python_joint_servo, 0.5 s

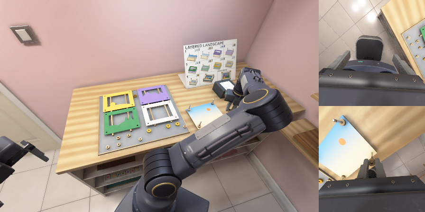R joints -32 -44 -111 67 -41 73 -6, -132 -701 103, 0 0 -100, -99 -12 0, 16. L joints -47 25 -5 86 -13 83 45, 376 -12 292, 0 0 -100, 0 -100 0, 110. Torso joints 479. Base. Head -64 48. Camera 4 -74 692, 29 -61 -74, -90 -43 0
right.servo_j([-0.552, -0.765, -1.929, 1.168, -0.714, 1.281, -0.101])
right.gripper.move(0.016)
left.servo_j([-0.816, 0.436, -0.087, 1.502, -0.222, 1.448, 0.787])
left.gripper.move(0.110)
torso.move(0.479)
base.move(0.000, 0.000, 0.000)
head.move(-1.126, 0.833)

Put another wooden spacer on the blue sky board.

right.servo_j([-0.570, -0.812, -1.957, 1.207, -0.752, 1.212, -0.085])
right.gripper.move(0.000)
head.move(-1.123, 0.834)
